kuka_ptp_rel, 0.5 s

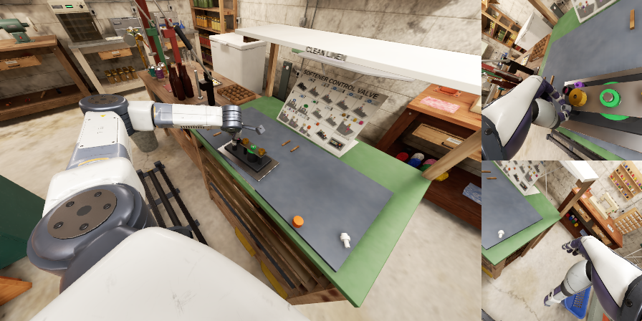R joints 72 110 -22 139 -68 87 -141, 289 -346 1195, 0 0 -100, 100 0 0, 96, tips 15 -12 123, 21 106 124, 4 106 125, -13 107 122, -28 104 102. L joints 84 70 -95 113 42 -77 73, 541 405 930, -3 18 -98, -90 -43 -5, 3, tips 15 -35 124, 15 -61 125, 7 -44 66, -10 -41 58, -22 -41 52. Torso joints 688. Base. Head 37 47. Camera 113 48 1400, 54 41 -73, 60 -80 0

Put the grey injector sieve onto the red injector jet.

R: PTP_REL {A1 0.26, A2 0.25, A3 -0.55, A4 0.23, A5 -0.10, A6 -0.35, A7 -0.09}
L: PTP_REL {A1 0.96, A2 -0.18, A3 -2.16, A4 -0.05, A5 -0.64, A6 0.76, A7 1.20}
L: GRIP(0.2)
SET_torso({t1 1.6})
